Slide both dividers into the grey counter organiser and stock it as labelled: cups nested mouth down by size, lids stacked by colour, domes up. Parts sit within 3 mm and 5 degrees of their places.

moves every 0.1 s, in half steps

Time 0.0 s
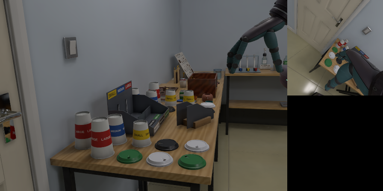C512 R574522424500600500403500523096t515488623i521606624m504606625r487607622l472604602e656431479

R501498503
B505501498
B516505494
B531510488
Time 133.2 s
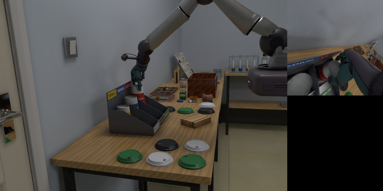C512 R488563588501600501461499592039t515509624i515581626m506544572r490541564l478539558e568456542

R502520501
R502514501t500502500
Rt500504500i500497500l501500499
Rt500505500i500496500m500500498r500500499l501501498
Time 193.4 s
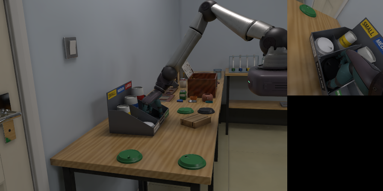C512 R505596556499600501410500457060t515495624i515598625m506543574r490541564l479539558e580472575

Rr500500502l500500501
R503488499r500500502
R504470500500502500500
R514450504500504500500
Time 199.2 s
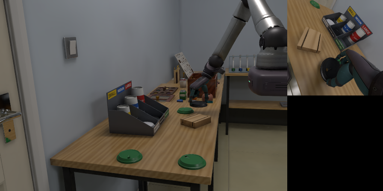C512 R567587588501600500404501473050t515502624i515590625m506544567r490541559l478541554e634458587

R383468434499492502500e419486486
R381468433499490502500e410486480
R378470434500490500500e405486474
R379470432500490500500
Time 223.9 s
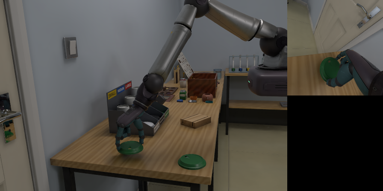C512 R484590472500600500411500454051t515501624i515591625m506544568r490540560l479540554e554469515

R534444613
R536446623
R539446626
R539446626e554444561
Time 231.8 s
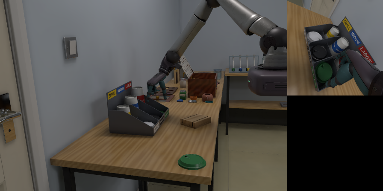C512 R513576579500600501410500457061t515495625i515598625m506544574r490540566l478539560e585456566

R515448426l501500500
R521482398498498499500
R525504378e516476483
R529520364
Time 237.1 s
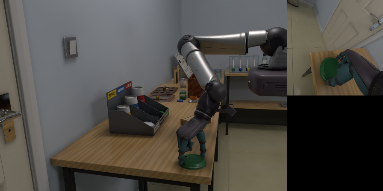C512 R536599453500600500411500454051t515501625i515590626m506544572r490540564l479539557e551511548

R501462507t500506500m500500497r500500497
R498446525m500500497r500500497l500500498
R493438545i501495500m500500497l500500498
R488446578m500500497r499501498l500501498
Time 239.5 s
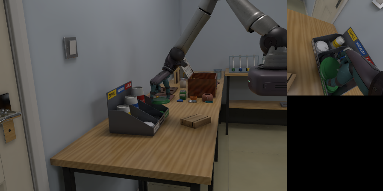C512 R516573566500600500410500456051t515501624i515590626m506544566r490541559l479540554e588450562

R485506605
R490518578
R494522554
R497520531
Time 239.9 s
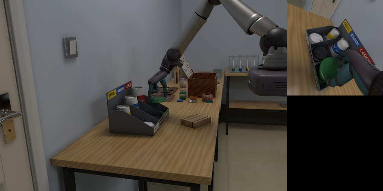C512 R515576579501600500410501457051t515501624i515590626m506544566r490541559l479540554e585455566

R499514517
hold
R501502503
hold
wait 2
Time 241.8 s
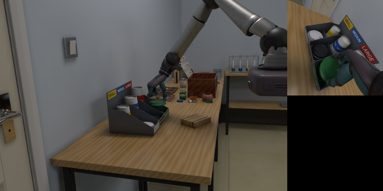C512 R513581580500600500410500457051t515501624i515590626m506544566r490541559l479540554e583460568

R500560500e488548532
R502550501e492540527
R502536501e496530520
R503526499e496522514
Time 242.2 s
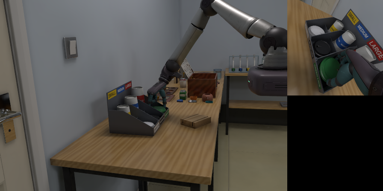C512 R513590581500600499410500457051t515501624i515590626m506544566r490541559l479540554e581467573

R501518498e496516509
R501512498
hold
hold
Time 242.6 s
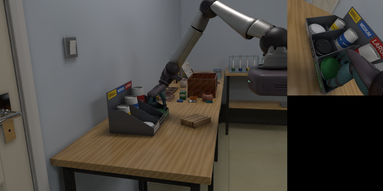C512 R513593580500600499410500457051t515501624i515590626m506544566r490541559l479540554e581469574

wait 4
R502500501
R502504501
R503506499
R503506499
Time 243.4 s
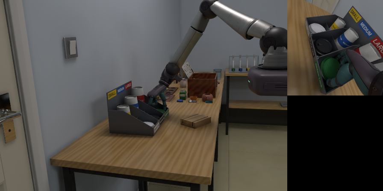C512 R513594581500600499410500457051t515501624i515590626m506544566r490541559l479540554e581469575

R503502499
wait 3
Rt501503500i500498500
Rt499500500i500499500
Rt500498500i500502500
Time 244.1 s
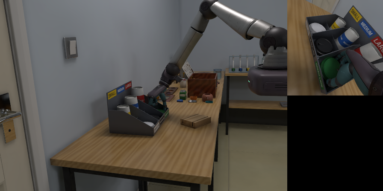C512 R513594581500600499410500457051t516501624i515591625m506544566r490541559l479540554e581470575

Rt500496500i500504500
Rt500494500i500508500m500500502r500500502l500500501
Rt500496500i500506500m500500505r500499504l500499503
Rm500500506r500499504l500499504
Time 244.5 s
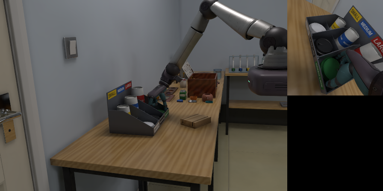C512 R513594581500600499410500457061t515495624i515598625m506544569r490541561l478540555e581470575

Rm500500505r500499504l500499504
R503496499r500500502l501499502
Rr500500502l501500502
Rm500500501r500500502
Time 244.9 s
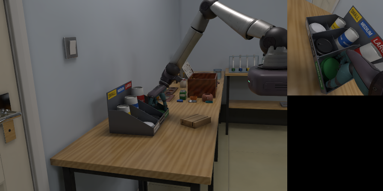C512 R513594581500600499410500457061t515495624i515598625m506543574r490540565l479539559e581469575

hold
R500488500
R503472499
R504444500
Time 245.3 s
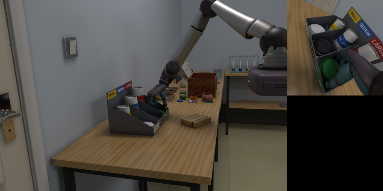C512 R513592581500600499410500457061t515495624i515598625m506543574r490540566l479539560e581468574

R512416499
R514390497e531420455
R519374497e538414447
R520368498e543414442
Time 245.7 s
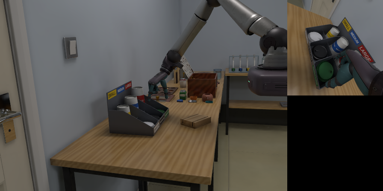C512 R515574581500600500410500457061t515495624i515598625m506543574r490540566l479539560e585456568

R520366500e542418438
R522372499e543426440
R529386499e546434446
R543410497e548444455
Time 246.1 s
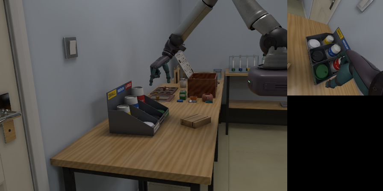C512 R519554580500600500410500457061t515495624i515598625m506543574r490540566l479539560e593444558

R562436499e549454467
R577466499e549464478
R587492501e547472488
R581508498e539482495
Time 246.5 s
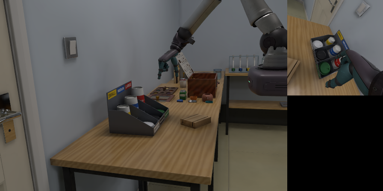C512 R531549580500600500410500457061t515495624i515598625m506543574r490540566l479539560e601437553

R566512498
R546510498
R531506498
R520504500
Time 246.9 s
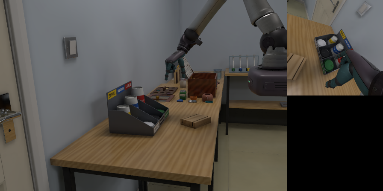C512 R538550580500600499410500457061t515495624i515598625m506543574r490540566l479539560e605435553

hold
hold
hold
hold
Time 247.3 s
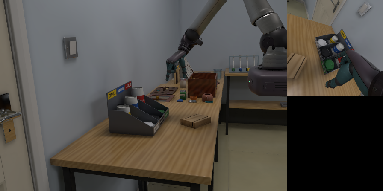C512 R539551580500600499410500457061t515495624i515598625m506543574r490540566l479539560e605435553

hold
hold
hold
hold
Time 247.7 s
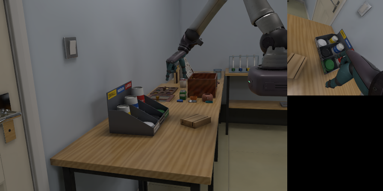C512 R539551580500600499410500457061t515495624i515598625m506543574r490540566l479539560e605435553

done
